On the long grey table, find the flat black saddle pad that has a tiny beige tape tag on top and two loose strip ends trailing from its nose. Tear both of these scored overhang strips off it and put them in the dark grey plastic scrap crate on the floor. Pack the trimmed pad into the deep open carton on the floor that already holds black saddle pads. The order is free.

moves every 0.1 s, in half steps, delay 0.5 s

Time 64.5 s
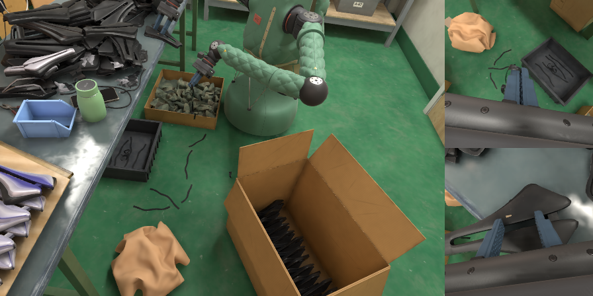C547 R435686612455578456430500572048e431616756 L479722555444567451442510581001e607677502

R550468534e511486515 L446588522524508474500
R552478537e509490516 L443588522525508476500
R557482538e509492516 L439586522523508480500
R556480537e509492516 L427570517511508496500
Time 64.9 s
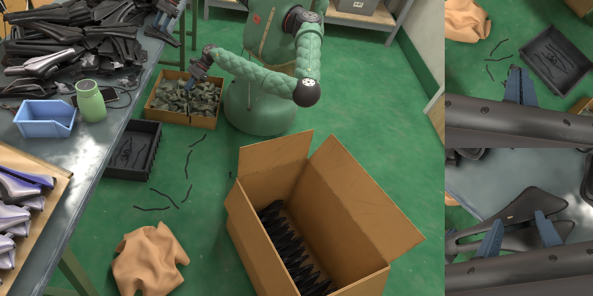C547 R437679614456580459432500573050e433611758 L471735557452578461446508584001e597681504

R556482537e508492514 L411556515500508512500
R552482534e507492512 L399542513491508524500
R545486529e506492510 L396534512488508530500
R529492518 L395532510487508533500
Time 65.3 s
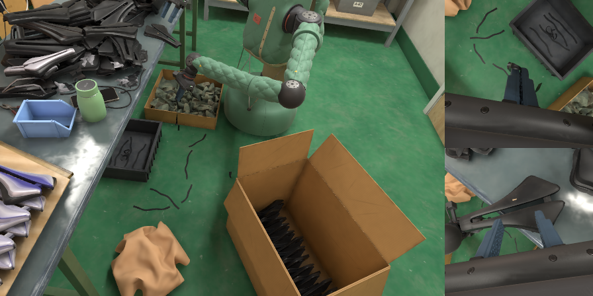C547 R447672621456580459432500573050e437607763 L459755562466592479452502588001e582689509

L393532511485508534500
L393530511483506535500e446556543
R502498499 L393530511484506537500e444556547
L396528512485508534500
